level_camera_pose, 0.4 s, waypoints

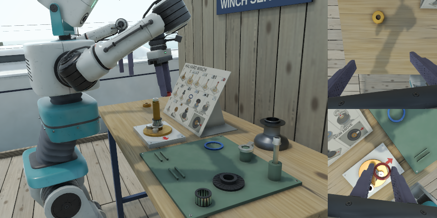R -2 232 1033, 12 99 -6, -41 0 -91, 40. L -226 210 1510, 0 100 0, 51 0 -86, 128. Base. Camera 429, -1 28 96, 100 5 0
R499558508512599494459500409040 L444553628500600500551500414128 B500500500

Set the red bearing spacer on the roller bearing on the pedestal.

R488560520511599495466499406031
